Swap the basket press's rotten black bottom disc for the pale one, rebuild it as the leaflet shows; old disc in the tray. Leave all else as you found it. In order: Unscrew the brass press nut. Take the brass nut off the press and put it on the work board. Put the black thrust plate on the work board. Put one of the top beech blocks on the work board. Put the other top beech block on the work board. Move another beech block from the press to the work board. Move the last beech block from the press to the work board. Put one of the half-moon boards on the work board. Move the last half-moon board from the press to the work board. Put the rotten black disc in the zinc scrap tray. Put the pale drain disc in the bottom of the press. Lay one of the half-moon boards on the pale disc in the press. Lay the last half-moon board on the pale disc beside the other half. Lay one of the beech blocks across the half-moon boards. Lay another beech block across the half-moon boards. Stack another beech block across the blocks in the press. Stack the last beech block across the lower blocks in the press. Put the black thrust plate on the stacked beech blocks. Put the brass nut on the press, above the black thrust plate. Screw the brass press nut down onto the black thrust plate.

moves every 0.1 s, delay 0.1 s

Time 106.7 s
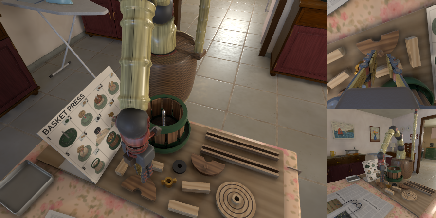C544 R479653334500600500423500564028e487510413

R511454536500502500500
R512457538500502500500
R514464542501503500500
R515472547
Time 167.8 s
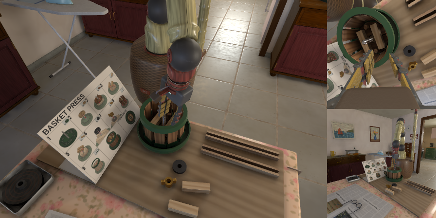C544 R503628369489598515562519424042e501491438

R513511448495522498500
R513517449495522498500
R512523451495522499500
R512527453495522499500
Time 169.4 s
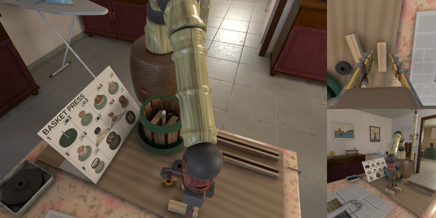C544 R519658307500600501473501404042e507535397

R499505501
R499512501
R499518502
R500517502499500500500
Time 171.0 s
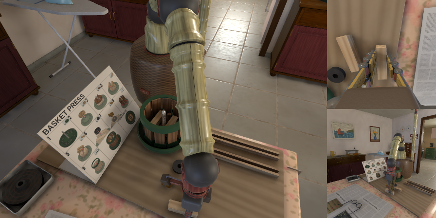C544 R519668307500600501473501404027e507541395

hold
hold
hold
R500490501
R499480502
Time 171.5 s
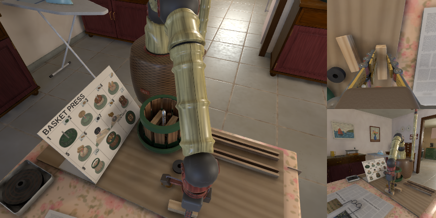C544 R519668307500600501473501404026e507541395

R499463506
R497452513500501500500
R496450525500502500500
R494456538501503500500
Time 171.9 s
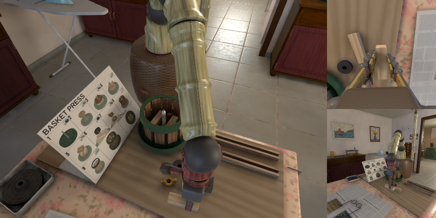C544 R518654310500600500472500404026e507531399

R493461546501504500500
R492462547501505500500
R492463547501505500500
R492464547501504500500
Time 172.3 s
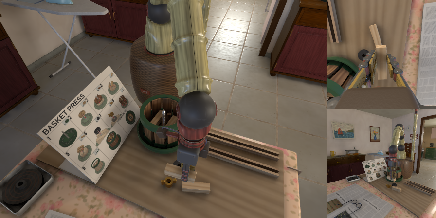C544 R515639327501600499467500406026e505512413

R492467549501504500500
R491471552501504501500
R491480555502505501500
R491487557502505500500
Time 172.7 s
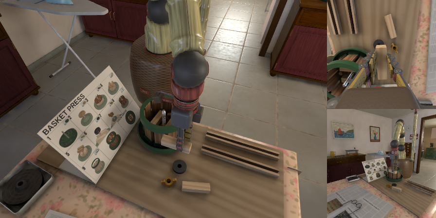C544 R512626350500600499461499408026e502493434

R491495559501505500500
R490498559501504500500
R490500559501504500500
R491499557501504500500
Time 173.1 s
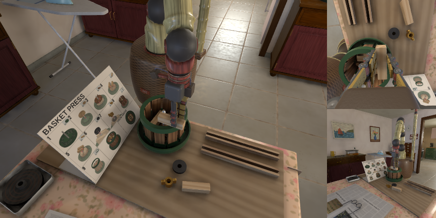C544 R508625373501600499455500411026e499485450

R492500553501504500500
R493499546501503501500
R494499533501502501500
R496499521501502500500
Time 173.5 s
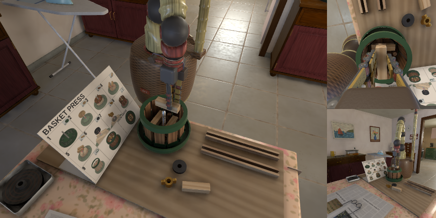C544 R506626390500600500451500413026e498481461

R498499510
hold
hold
R500505501
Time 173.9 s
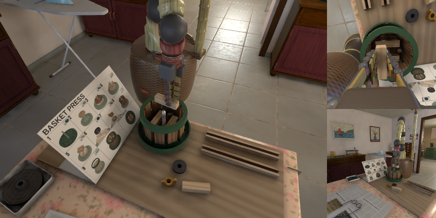C544 R505626394501600501450501413026e498480464

R500514502
R500526502
R500533501
R499535501
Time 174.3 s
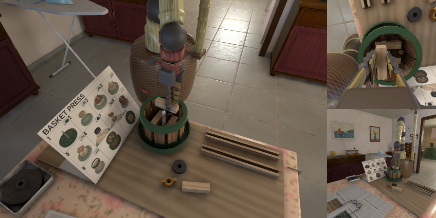C544 R505636394501600501450501413026e498484457

R499530501
R499520502
R500511502499500500510
R500504501499500500506
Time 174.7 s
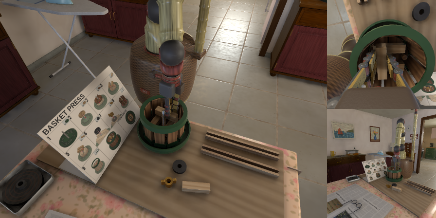C544 R505646394501600501450501413026e499489450

hold
hold
hold
hold
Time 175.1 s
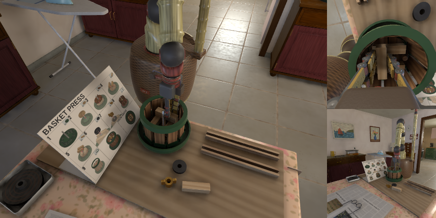C544 R505646393501600500450500413032e499489450

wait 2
R499492502
R499483502
R500468501
R501459501500501500510
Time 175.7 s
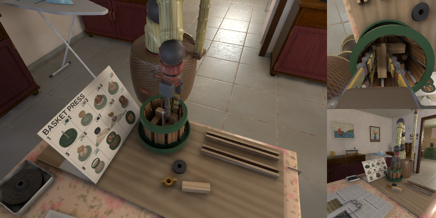C544 R505644393501600500450500413032e499488452

R502459496500506500500
R503467489501512500500
R506481477501522501500
R508493468501531501500
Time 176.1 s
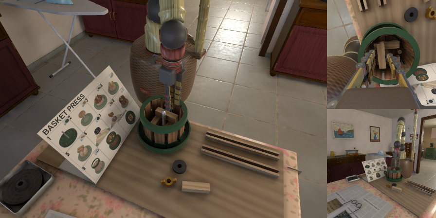C544 R506629392501600500443500418038e498482461

R509501464500536501500
R509501464500537500500
R509501466499537500500
R509500465499537500500
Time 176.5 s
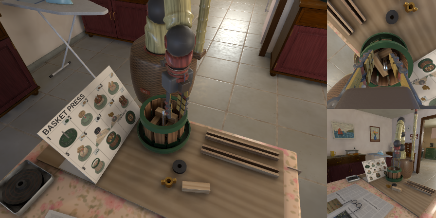C544 R509628377500600501412500452042e500485451

R509501465499537500500
R509501464500537500500
R509504465500537501500
R508507467499537501500
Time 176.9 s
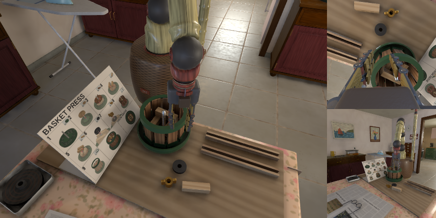C544 R513629362500600501400500502042e502490440

R508513470499537501500
R507517473499537500500
R507522475499537500500
R506525475499537500500
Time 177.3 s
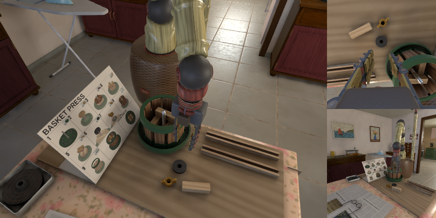C544 R517635348500600502418499557042e505500426

R506526476499537500500
R506526476499537500500
R506526476499537501500
R506525476499537501500
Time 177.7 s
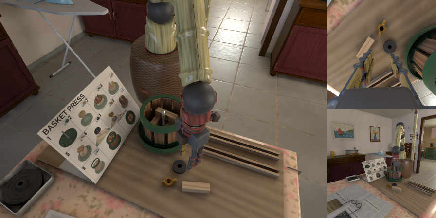C544 R519645338500600502451499587042e506508418

R506523478499534501500
R505520481499530500500
R503514487499521500500
R502508493499513500500
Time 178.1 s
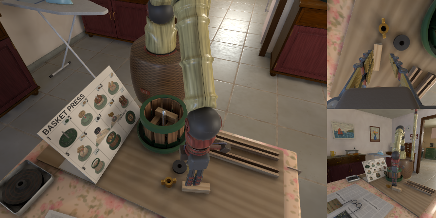C544 R522656328500600502501498600042e508521407

R501502498499506500500
R500499500
hold
R499498501499500500500
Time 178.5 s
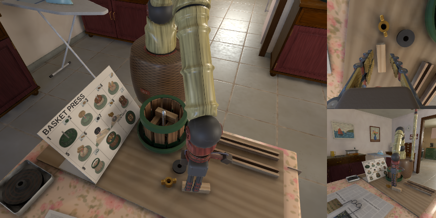C544 R522658327500600502509498600042e509522407

hold
hold
R501504501
R501511502
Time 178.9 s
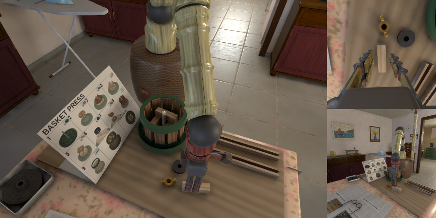C544 R522658326500600501509499600042e509522407

R501517502
R500518502
R499515502
R499511502
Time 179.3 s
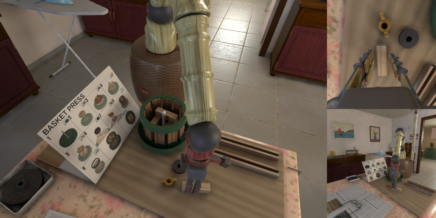C544 R522665326500600501509499600042e509526405

hold
R500501502
hold
R500498501500500500475
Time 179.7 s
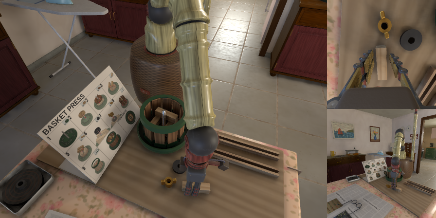C544 R522668327500600501509499600042e509528404

hold
hold
hold
hold
hold
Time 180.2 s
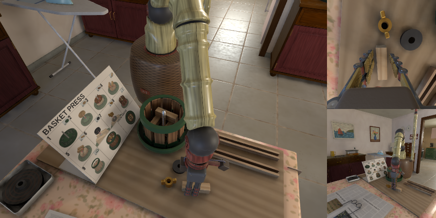C544 R522668326500600501509499600037e509528404

hold
hold
hold
hold
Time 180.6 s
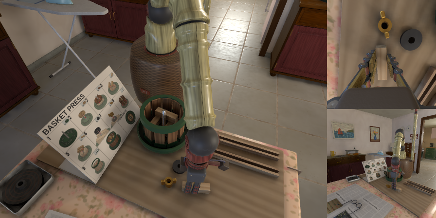C544 R522668326500600501509499600026e509528404

hold
hold
R500490502
R499481502
R498464503499501500500
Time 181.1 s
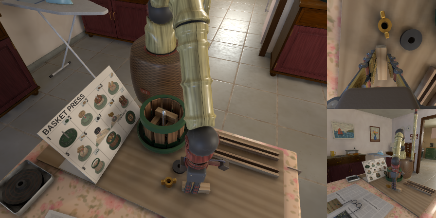C544 R522667327500600501509499600026e509528404

R496454508500502500500
R492447515500504500500
R488449524501506500500
R485451529501508500500
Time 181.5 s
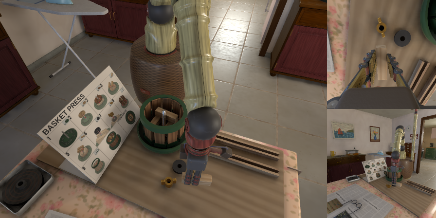C544 R521651329500600500512500599026e508516411

R484453531501509500500
R482457534501509500500
R480462538501509500500
R478472544501509500500
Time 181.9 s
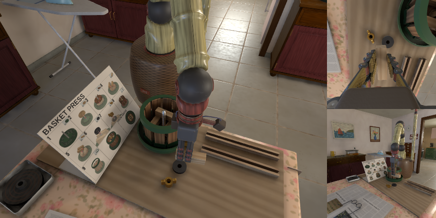C544 R513631343501600500525500597026e502497429

R476481548501509500500
R474491551501509501500
R473497551501509501500
R473501551501508500500
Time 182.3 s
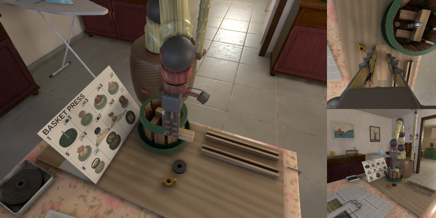C544 R505625359501600500535500594026e499489441

R474501551501508500500
R477500546501508500500
R480499540501507501500
R486499529
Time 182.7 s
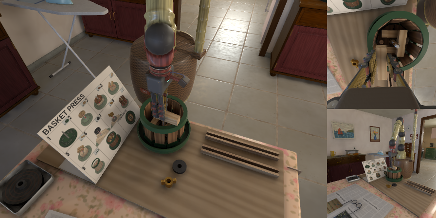C544 R494626381501600500547499588026e494482457

R491499518501502501500
R496499509
R498499503500501500500
hold
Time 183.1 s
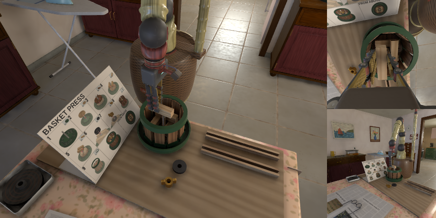C544 R491626387500600501549499587026e493482459

hold
hold
R499505502
R499514502
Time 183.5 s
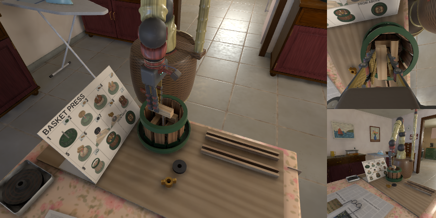C544 R491626387500600501550499587026e493481460

R500526502
R500533502
R501534503
R500530503
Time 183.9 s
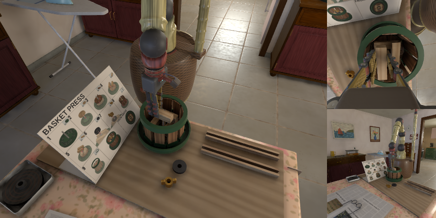C544 R491636387500600501550499587026e493485453

R500520502
R500512503499500500510
R500504501499500500506
hold
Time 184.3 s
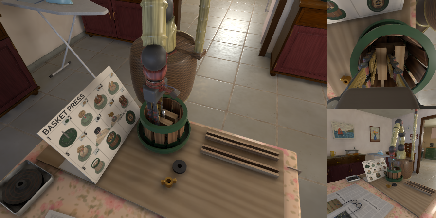C544 R491646388500600501550499587026e493490446

hold
hold
hold
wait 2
R500492502
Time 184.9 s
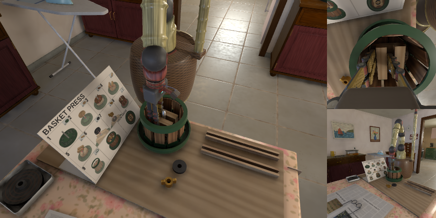C544 R491646388500600501550499587032e493490446

R499484502
R499470501
R500461499500499500538
R503458492500495500500
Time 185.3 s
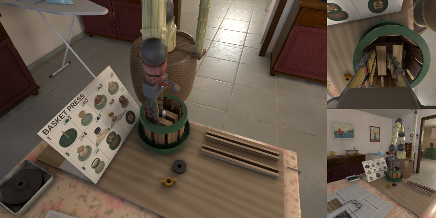C544 R491639388500600500550500587032e493487450

R508465484500489500500
R516479470500480500500
R523493459501473499500
R527502453501468499500
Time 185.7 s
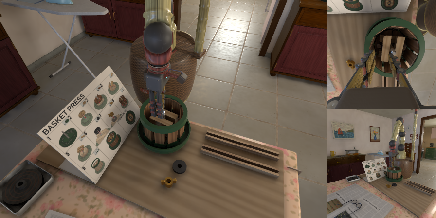C544 R495627379500600500532500595039e494483454

R528503452500466499500
R527506456499466499500
R524511461498466499500
R519523469499465499500
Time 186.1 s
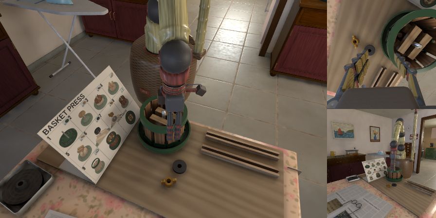C544 R506630360500600502485498599070e499490439

R515534476499465499500
R510545484499465499500
R506550490498466499500
R504548495498470499500
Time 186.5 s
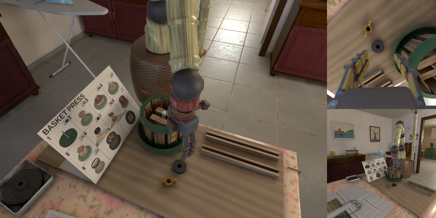C544 R512645350500600502440498580070e503501426

R503541497499475499500
R502529498499482499500
R500518500499488499500
R500507500
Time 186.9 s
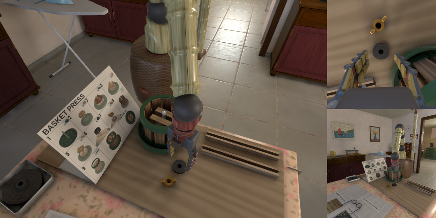C544 R514661348500600501417500556070e505513416

R499501501499498500500
R500498501
hold
hold
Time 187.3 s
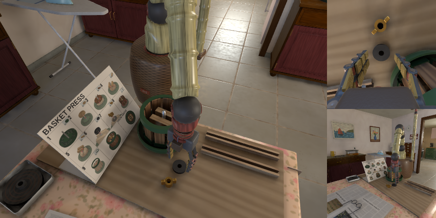C544 R514662348500600501416500554070e505513416

R499505501
R499512501
R499517501
R500517501
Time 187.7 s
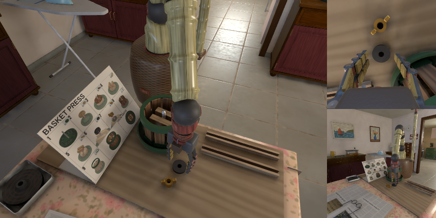C544 R514665348500600501416500555070e505515415

R500515502
R500511502
R499505502
hold
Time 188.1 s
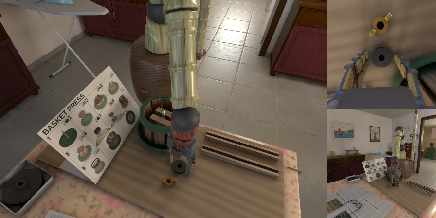C544 R514672348500600501416500555070e505519412

hold
R500498501500500500476
hold
hold
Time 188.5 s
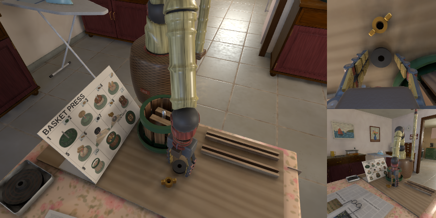C544 R514672348500600501416500555070e505520412

hold
hold
hold
hold
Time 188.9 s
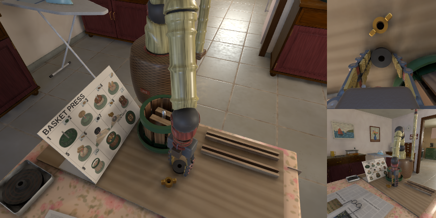C544 R514672348500600501416500555055e505520412

hold
hold
hold
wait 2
R500491501
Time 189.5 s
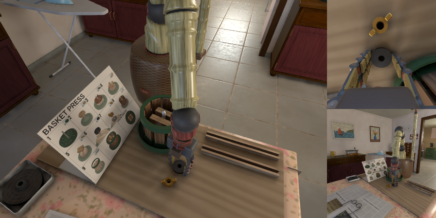C544 R514672348500600501416500555055e505520412

R500482501
R499465501499499500500
R499453503500496500500
R498444504500490500500
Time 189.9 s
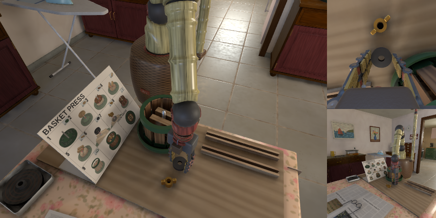C544 R513663348500600500416500554054e505515415

R498443506501484500500
R496443508500480499500
R495445512500478499500
R491452523500475500500
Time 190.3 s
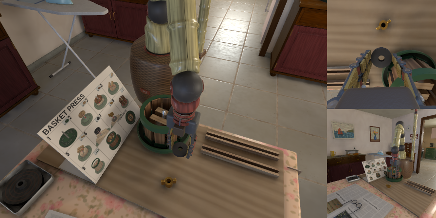C544 R512639351501600500404501530054e502498429

R487462534501473500500
R484478545501474500500
R482490550501476500500
R480499554500477500500
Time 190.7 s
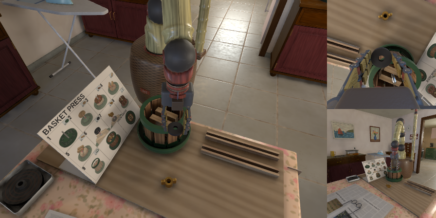C544 R507629365501600500400501498054e500490440

R480500552500478500500
R483500548501480500500
R486499540501483500500
R490499528501488500500
